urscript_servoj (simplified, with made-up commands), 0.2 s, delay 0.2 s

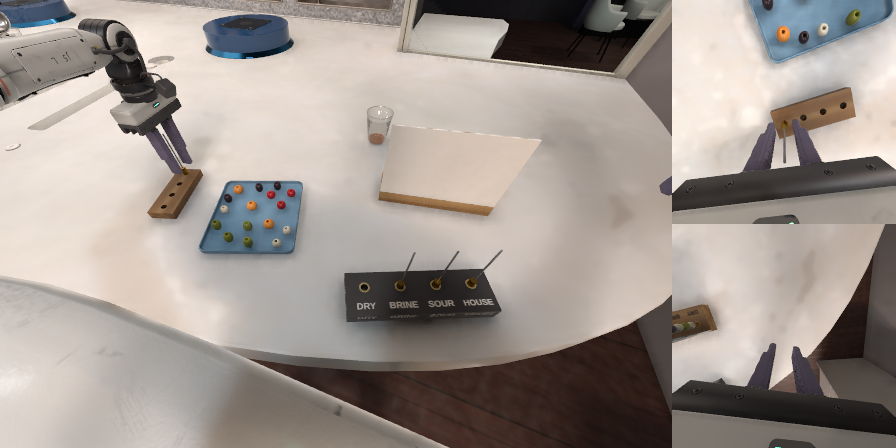R joints -66 147 60 42 115 -94 -162, 599 -395 177, 0 0 -100, -24 -97 0, 30. L joints 103 63 -110 56 -80 86 -91, 496 575 52, 0 0 -100, -99 -13 0, 32. Torso joints 399. Base. Head 20 51. Camera 142 26 443, 60 22 -77, 34 -94 0
right: servoj([-1.1538, 2.5580, 1.0534, 0.7253, 2.0018, -1.6491, -2.8327])
right: rq_move(195)
left: servoj([1.7908, 1.1070, -1.9278, 0.9828, -1.4035, 1.4940, -1.5896])
left: rq_move(192)
set_torso([0.399])
set_base([0.000, 0.000, 0.0000])
set_head([0.3469, 0.8833])

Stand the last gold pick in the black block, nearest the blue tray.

left: servoj([1.7696, 1.1101, -1.9273, 0.9869, -1.4006, 1.4701, -1.5896])
left: rq_move(255)
set_base([0.000, 0.000, 0.0001])
